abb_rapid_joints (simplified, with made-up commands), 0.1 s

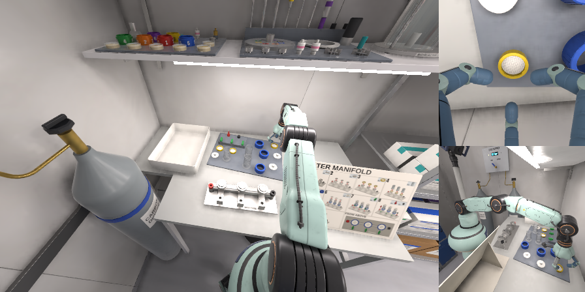R joints 46 72 32 4 67 -63, 505 -532 57, 7 -7 -99, 96 27 5, 51, tips 0 -34 134, 29 17 134, -29 16 135. Torso joints 318. Base. Camera 40 170 724, 63 -35 -69, -48 -87 0
MoveAbsJ [46.2,72.4,31.8,3.8,67.0,-63.1], v10, fine, tool0;
g_MoveTo 50.7;
Set_thumb [0.0,-33.6,134.3];
Set_index [28.5,16.7,134.3];
Set_middle [-29.2,16.3,134.5];
Set_torso [318.0];
Set_base [0.0,0.0,0.0];

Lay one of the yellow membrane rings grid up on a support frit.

MoveAbsJ [45.9,74.3,31.0,3.3,66.5,-60.6], v100, fine, tool0;
g_MoveTo 51.1;
Set_index [28.7,16.9,134.4];
Set_middle [-29.5,16.4,134.6];
Set_base [-0.1,0.3,0.0];
